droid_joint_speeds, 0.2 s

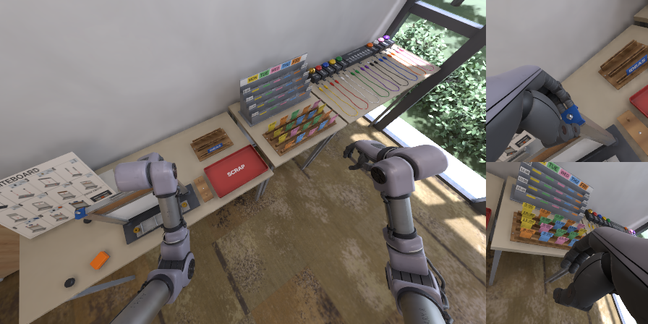R joints 14 39 121 36 -92 19, 501 -400 347, 0 0 -100, 100 0 0, 33, tips 15 23 124, 23 70 125, 5 71 125, -11 40 66, -27 37 59. L joints 15 -3 122 -19 -102 17, 476 305 309, 0 -1 -100, -89 -46 1, 24, tips 15 -26 124, 22 -65 125, 5 -65 125, -12 -43 56, -28 -40 51. Torso joints 532. Base. Head 0 63. Camera 223 0 885, 45 0 -89, 0 -100 0

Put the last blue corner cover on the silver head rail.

[0.00, 0.00, 0.00, 0.00, 0.00, 0.00, 0.66, 0.000, 0.000, 0.000, 0.000, 0.000, 0.000, 0.000, 0.000, 0.000, 0.000, 0.000, 0.000, 0.000, 0.000, 0.000, -0.07, 0.02, -0.03, 0.03, 0.09, 0.04, 0.91, 0.000, 0.000, 0.000, 0.000, 0.000, 0.000, 0.000, 0.000, 0.000, 0.000, 0.000, 0.000, 0.000, 0.000, 0.000, 0.000, 0.000, 0.000, 0.00, 0.00, 0.00]
